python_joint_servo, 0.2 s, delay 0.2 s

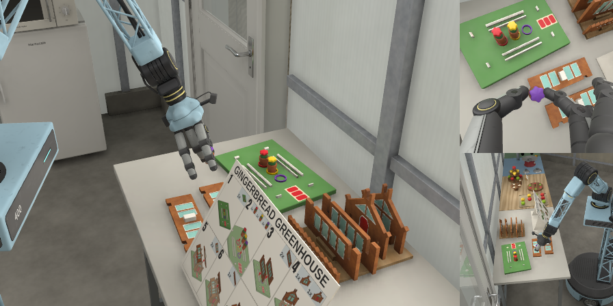R joints -71 44 -22 117 141 -16 8, 519 423 120, 43 -13 -89, -10 -99 10, 26, tips 0 -27 175, 30 110 168, 0 22 178, -30 110 168. Torso joints 619. Camera 550 -838 879, 2 86 -52, 100 -4 -2
arm.servo_j([-1.248, 0.772, -0.383, 2.044, 2.459, -0.286, 0.145])
arm.gripper.move(0.026)
arm.move_thumb(0.000, -0.027, 0.175)
arm.move_index(0.030, 0.110, 0.168)
arm.move_middle(0.000, 0.022, 0.178)
arm.move_ring(-0.030, 0.110, 0.168)
torso.move(0.619)

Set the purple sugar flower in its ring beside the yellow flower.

arm.servo_j([-1.024, 0.842, -0.267, 1.743, 2.657, -0.589, 0.126])
arm.gripper.move(0.010)
arm.move_thumb(0.000, -0.023, 0.174)
arm.move_index(0.030, 0.109, 0.169)
arm.move_middle(0.000, 0.019, 0.176)
arm.move_ring(-0.030, 0.109, 0.169)
